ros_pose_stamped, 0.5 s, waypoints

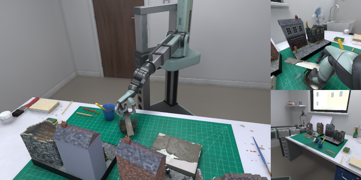R 451 -658 839, 58 -19 -79, -31 -95 0, 12, tips 19 28 106, 17 65 108, 6 45 63, -10 43 56. Camera 1127 -962 1413, -77 41 -50, 50 87 -5
pose: {position: {x: 0.4511, y: -0.6585, z: 0.8386}, orientation: {x: 0.934, y: -0.150, z: 0.319, w: 0.051}}
gripper: {position: 0.0118}
thumb: {thumb_x: 0.0187, thumb_y: 0.0282, thumb_z: 0.1064}
index: {index_x: 0.0174, index_y: 0.0646, index_z: 0.1084}
middle: {middle_x: 0.0063, middle_y: 0.0455, middle_z: 0.0626}
ring: {ring_x: -0.0098, ring_y: 0.0434, ring_z: 0.0555}

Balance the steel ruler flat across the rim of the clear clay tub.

pose: {position: {x: 0.4490, y: -0.6579, z: 0.8197}, orientation: {x: 0.948, y: -0.153, z: 0.277, w: 0.044}}
gripper: {position: 0.0000}
thumb: {thumb_x: 0.0167, thumb_y: 0.0322, thumb_z: 0.1044}
index: {index_x: 0.0186, index_y: 0.0574, index_z: 0.1051}
middle: {middle_x: 0.0063, middle_y: 0.0455, middle_z: 0.0625}
ring: {ring_x: -0.0099, ring_y: 0.0434, ring_z: 0.0554}
